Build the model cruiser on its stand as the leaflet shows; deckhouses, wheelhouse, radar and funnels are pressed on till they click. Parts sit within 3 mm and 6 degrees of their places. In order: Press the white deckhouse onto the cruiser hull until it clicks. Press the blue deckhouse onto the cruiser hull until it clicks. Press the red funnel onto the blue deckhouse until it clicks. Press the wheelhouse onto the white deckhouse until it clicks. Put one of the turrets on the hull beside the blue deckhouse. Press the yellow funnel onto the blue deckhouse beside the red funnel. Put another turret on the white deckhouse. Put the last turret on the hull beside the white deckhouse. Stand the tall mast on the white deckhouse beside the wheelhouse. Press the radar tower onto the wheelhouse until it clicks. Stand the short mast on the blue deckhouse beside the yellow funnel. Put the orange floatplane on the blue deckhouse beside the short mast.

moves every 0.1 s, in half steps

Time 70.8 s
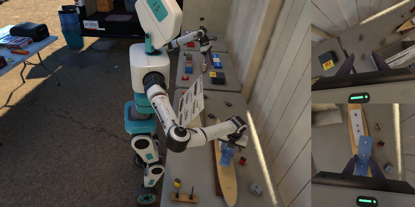C538 R594719423509598520590500457047e519645381 L603678595536591480453500412070e521654638

R496518462498464501500
R495530468498468501500
R496540472500474500500
R499538483500486500500
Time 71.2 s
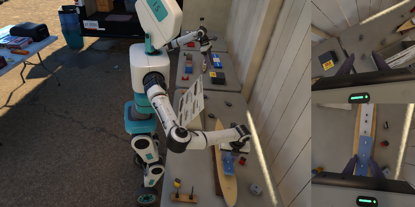C538 R593726415503598522599500484047e519647381 L603678595536591480453500412070e521654638

R499528493
R500514500
hold
hold
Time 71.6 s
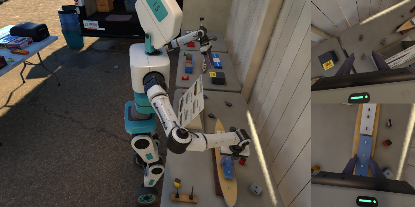C538 R593730414503598521599500486047e520648382 L603678595536591480453500412070e521654638

hold
R499500498500498500500
R495504496
R494506495
